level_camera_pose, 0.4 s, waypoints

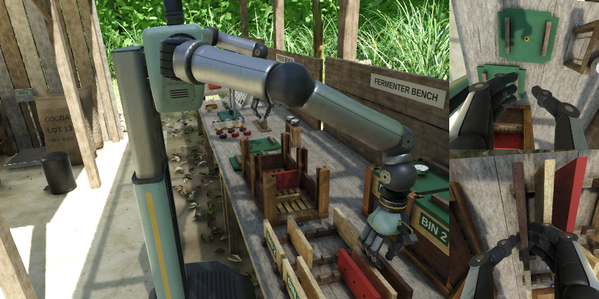R 359 599 663, -6 100 0, -99 -6 -16, 21, tips 0 -20 145, 23 18 147, 0 19 147, -23 19 146. L 159 471 1609, 0 100 1, 99 0 16, 24, tips 0 22 145, 23 -20 147, 0 -20 147, -23 -20 147. Base. Camera 690, -3 38 93, 100 8 0
R590650416494600500401494484021t500500500i500500500m500500500r500500500 L540618652500600501599500516024t500500500i500500500m500500500r500500500 B500500500

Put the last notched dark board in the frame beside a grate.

R590651416495600499401495484009t500506500i500493500m500492500r500494500 Li500499500m500499500r500499500
